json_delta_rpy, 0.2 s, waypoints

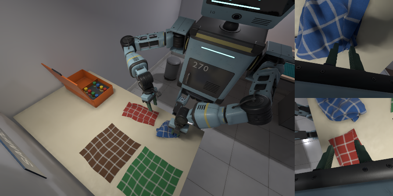R 358 -204 146, 0 33 -94, 100 0 0, 51. L 383 -5 31, -1 0 -100, -14 99 0, 26. Base. Camera 855 31 831, -58 -33 -74, -54 84 6

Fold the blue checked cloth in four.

{"right": {"position": {"x": 0.0, "y": 0.0, "z": 0.1}}, "left": {"position": {"x": 0.8, "y": -0.2, "z": -9.5}, "rotation": {"roll": 0.0, "pitch": -0.1, "yaw": 0.1}}}
